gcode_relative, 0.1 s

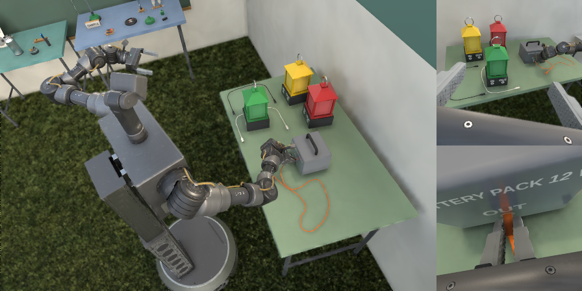R 687 -140 45, 57 -23 -79, -37 -93 0, 12. L 314 504 516, 72 -63 -29, -68 -72 -13, 110. Base. Camera 12 -708 1374, 25 54 -80, 82 -56 -13

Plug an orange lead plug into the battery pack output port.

T1 G91 G1 X0.0 Y0.0 Z0.0 A0.0 B0.0 C0.0 S0.0
